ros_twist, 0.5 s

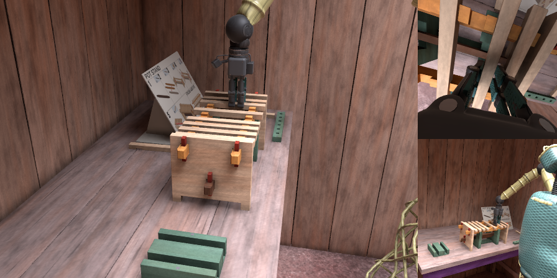R 718 -211 205, 0 0 -100, -6 -100 0, 26. Base. Camera 610 1067 621, 14 -91 -40, -99 -16 0

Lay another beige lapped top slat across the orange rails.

twist: {linear: {x: 0.001, y: -0.003, z: 0.038}, angular: {x: 0.00, y: 0.00, z: 0.00}}
gripper: {position: 0.031}
cmd_vel: {linear: {x: 0.000, y: 0.000}, angular: {z: 0.000}}
